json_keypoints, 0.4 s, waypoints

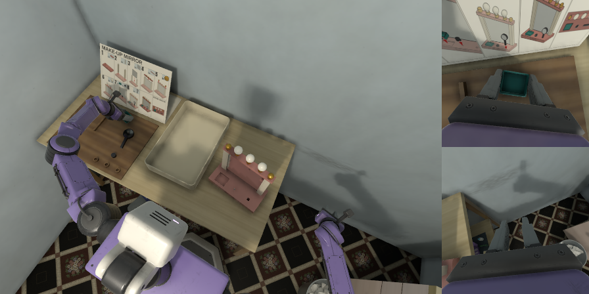R 553 -440 925, 70 -12 -71, -17 -98 -1, 30. L 531 656 826, 48 -11 -87, -24 -97 -1, 55. Base. Camera 123 -106 1935, 41 19 -89, 50 -87 4
{"right": {"points": [469.7, -425.3, 1010.2, 557.4, -415.2, 925.3, 548.8, -464.0, 925.0]}, "left": {"points": [473.2, 669.7, 930.8, 521.6, 619.7, 826.1, 539.6, 692.5, 826.5]}, "base": [0.0, 0.0, 0.000]}

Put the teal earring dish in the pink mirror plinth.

{"right": {"points": [469.2, -425.7, 1010.2, 557.0, -415.5, 925.4, 548.5, -464.3, 925.1]}, "left": {"points": [432.7, 539.7, 1022.0, 482.8, 492.2, 917.4, 498.1, 562.3, 917.6]}}
